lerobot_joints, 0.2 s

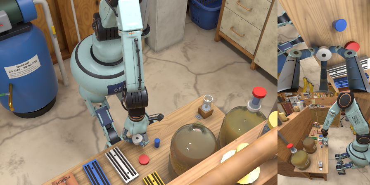R joints 17 21 125 8 24 27, 346 -118 28, 0 0 -100, 62 -79 0, 34, tips 0 -25 146, 22 13 146, -21 12 146. Torso joints 158. Base. Camera 939 -483 1094, -56 35 -75, 55 84 -1
{"j1.pos": 17.4, "j2.pos": 21.2, "j3.pos": 124.7, "j4.pos": 8.3, "j5.pos": 23.6, "j6.pos": 27.2, "grip.pos": 24, "thumb_x.pos": 0.0, "thumb_y.pos": -25.0, "thumb_z.pos": 145.5, "index_x.pos": 21.9, "index_y.pos": 12.6, "index_z.pos": 146.0, "middle_x.pos": -21.2, "middle_y.pos": 12.4, "middle_z.pos": 145.7, "t1.pos": 157.9, "forward.pos": 0.0, "left.pos": 0.0, "turn_left.pos": 0.0}

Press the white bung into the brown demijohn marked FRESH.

{"j1.pos": 17.4, "j2.pos": 20.1, "j3.pos": 125.4, "j4.pos": 8.5, "j5.pos": 23.3, "j6.pos": 26.9, "grip.pos": 13, "thumb_x.pos": 0.0, "thumb_y.pos": -1.2, "thumb_z.pos": 133.7, "index_x.pos": -8.2, "index_y.pos": -4.3, "index_z.pos": 126.9, "middle_x.pos": 7.7, "middle_y.pos": -4.7, "middle_z.pos": 127.6, "t1.pos": 157.9, "forward.pos": -0.1, "left.pos": 0.1, "turn_left.pos": 0.0}
